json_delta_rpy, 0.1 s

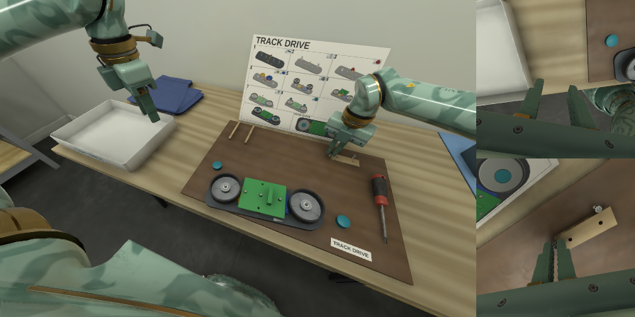R 612 -136 34, 0 0 -100, -34 -94 0, 7. L 408 351 191, 0 0 -100, -39 -92 0, 35. Base. Camera 177 28 424, 59 23 -78, 36 -93 0

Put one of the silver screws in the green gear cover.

{"right": {"position": {"x": -1.6, "y": 1.6, "z": 11.0}, "rotation": {"roll": -0.1, "pitch": 0.1, "yaw": 0.5}, "grip": 0.00}}
